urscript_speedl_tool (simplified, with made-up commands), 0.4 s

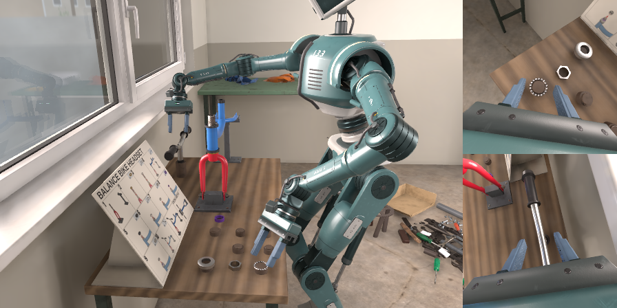R -233 453 1561, -4 89 -46, -100 1 10, 56. L 71 620 892, -48 81 -33, -57 0 82, 56. Base. Camera 662, -1 34 94, 100 2 0

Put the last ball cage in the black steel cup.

right: speedl(in_tool([0.000, 0.000, 0.000, 0.00, 0.00, 0.00]), a=5)
right: rq_move(125)
left: speedl(in_tool([-0.010, 0.001, 0.042, 0.00, 0.00, 0.00]), a=5)
left: rq_move(125)
set_base([0.000, 0.000, 0.000])
